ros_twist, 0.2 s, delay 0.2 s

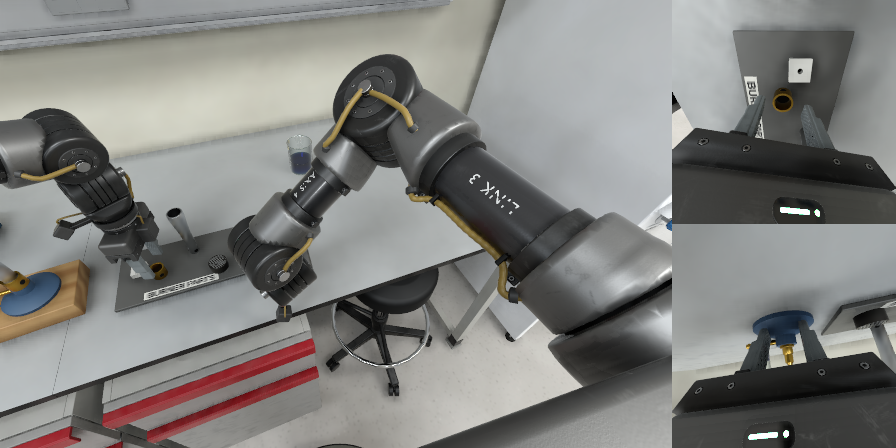R 548 -5 25, 71 6 -70, -9 100 0, 40. L 590 249 55, 0 0 -100, 99 -14 0, 51. Camera 126 -21 575, 65 -18 -73, -27 -96 0

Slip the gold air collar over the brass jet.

right_twist: {linear: {x: 0.000, y: 0.000, z: 0.000}, angular: {x: 0.00, y: 0.00, z: 0.00}}
right_gripper: {position: 0.040}
left_twist: {linear: {x: -0.008, y: -0.002, z: 0.001}, angular: {x: 0.00, y: 0.00, z: 0.00}}
left_gripper: {position: 0.051}
